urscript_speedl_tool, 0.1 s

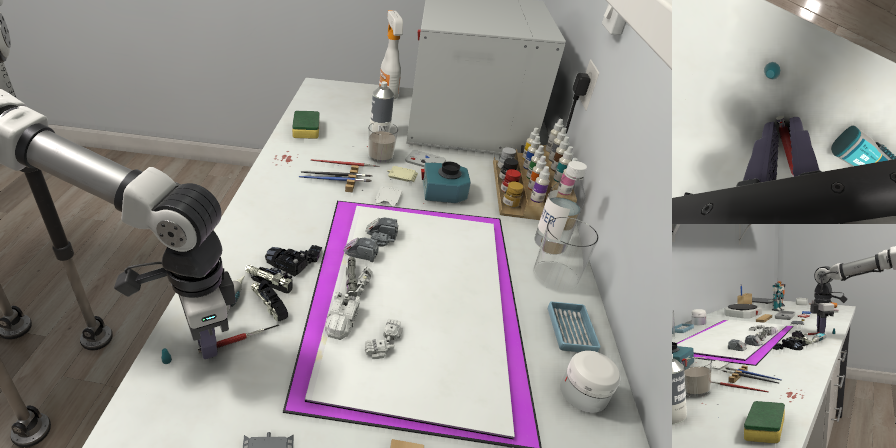R -165 599 508, 0 100 -1, -43 1 90, 14. Camera 611, 2 60 80, 100 -3 0

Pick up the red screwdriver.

speedl(in_tool([0.000, 0.000, 0.000, 0.00, 0.00, 0.00]), a=5)
rq_move(255)
